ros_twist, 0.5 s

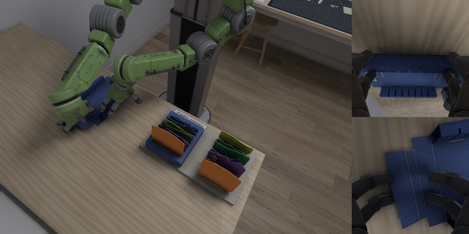R 595 -139 831, -16 -36 -92, -98 14 11, 49, tips 18 -33 131, 18 32 130, -18 32 130, -18 -32 130. L 455 -53 862, 2 -36 -93, 100 5 1, 116, tips 18 66 147, 18 -66 147, -18 -67 147, -18 66 148. Base. Camera 811 417 1574, -50 -26 -82, -54 84 6

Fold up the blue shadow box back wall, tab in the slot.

right_twist: {linear: {x: -0.008, y: -0.001, z: 0.008}, angular: {x: 0.03, y: 0.16, z: 0.56}}
right_gripper: {position: 0.044}
right_thumb: {thumb_x: 0.000, thumb_y: -0.001, thumb_z: 0.003}
right_index: {index_x: 0.000, index_y: 0.000, index_z: 0.000}
right_middle: {middle_x: 0.000, middle_y: 0.000, middle_z: 0.000}
right_ring: {ring_x: 0.000, ring_y: 0.000, ring_z: 0.000}
left_twist: {linear: {x: 0.000, y: 0.000, z: 0.000}, angular: {x: 0.00, y: 0.00, z: 0.00}}
left_gripper: {position: 0.116}
left_thumb: {thumb_x: 0.000, thumb_y: 0.000, thumb_z: 0.000}
left_index: {index_x: 0.000, index_y: 0.000, index_z: 0.000}
left_middle: {middle_x: 0.000, middle_y: 0.002, middle_z: -0.001}
left_ring: {ring_x: 0.000, ring_y: 0.001, ring_z: -0.002}
cmd_vel: {linear: {x: 0.000, y: 0.000}, angular: {z: 0.000}}
